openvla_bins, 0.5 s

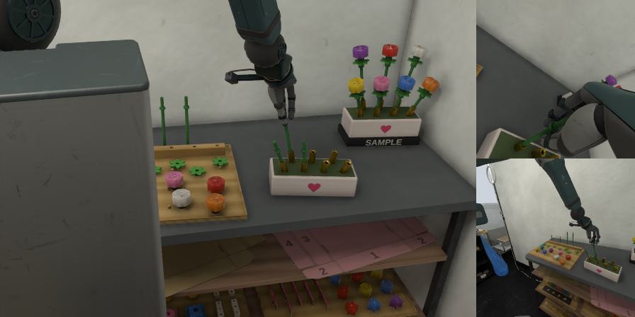R 109 -95 1126, 17 85 50, 32 -53 79, 10, tips 15 34 125, 25 58 126, 7 61 125. Base. Camera 669, 2 -86 -51

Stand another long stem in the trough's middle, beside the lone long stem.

119 92 107 128 126 127 68 128 129 127 127 129 126 128 129 128 128 128 128
